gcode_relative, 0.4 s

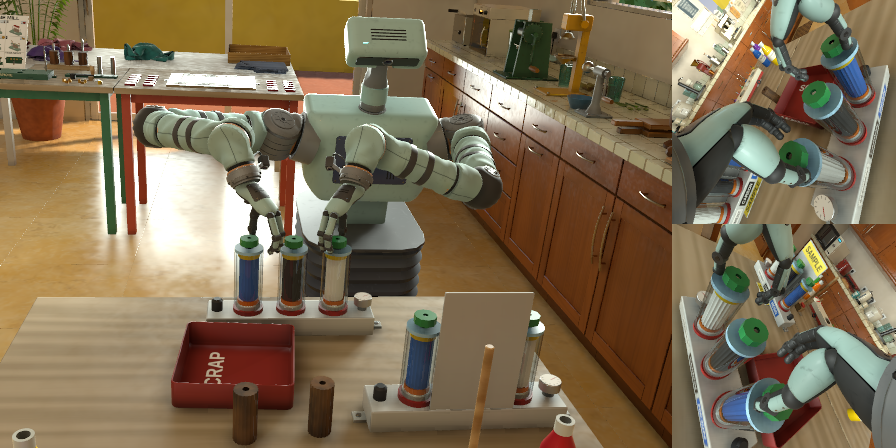R 530 -278 990, 0 0 -100, 83 55 0, 57, tips 13 -1 104, 20 69 105, 5 69 105. L 525 -145 990, 0 0 -100, -84 54 0, 51, tips 12 -5 105, 20 -69 105, 5 -69 105. Base. Camera 1754 -336 1518, -92 14 -37, 13 99 7

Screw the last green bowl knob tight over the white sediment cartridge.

T1 G91 G1 X26.6 Y-12.7 Z-0.8 A0.0 B0.0 C0.0 S43.6
T1 M100 (thumb) -0.4 6.9 -0.3
T2 G91 G1 X0.8 Y0.5 Z-0.4 A0.0 B0.0 C0.0 S47.1
T2 M100 (thumb) 0.3 -3.4 0.1
M100 (base) -0.2 0.3 0.0
